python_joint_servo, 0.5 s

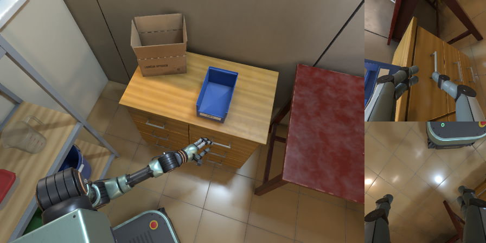R joints 6 0 109 0 -114 -90, 433 -238 591, 0 0 -100, 0 100 0, 126, tips 0 -75 146, 12 74 147, -12 74 147. L joints -11 8 104 -3 -30 33, 567 288 605, 89 6 -45, -39 -39 -83, 26, tips 0 22 146, 12 -21 147, -12 -21 147. Torso joints 492. Camera 330 12 1625, 17 40 -90, 89 -45 -4
right.servo_j([0.097, 0.002, 1.895, 0.002, -1.989, -1.570])
right.gripper.move(0.126)
right.move_thumb(0.000, -0.075, 0.146)
right.move_index(0.012, 0.074, 0.147)
right.move_middle(-0.012, 0.074, 0.147)
left.servo_j([-0.187, 0.133, 1.814, -0.048, -0.526, 0.571])
left.gripper.move(0.026)
left.move_thumb(0.000, 0.022, 0.146)
left.move_index(0.012, -0.021, 0.147)
left.move_middle(-0.012, -0.021, 0.147)
torso.move(0.492)

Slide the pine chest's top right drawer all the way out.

right.servo_j([0.108, 0.000, 1.911, 0.000, -2.017, -1.570])
left.servo_j([-0.188, 0.139, 1.841, -0.043, -0.552, 0.573])
left.move_thumb(0.000, 0.023, 0.146)
torso.move(0.440)
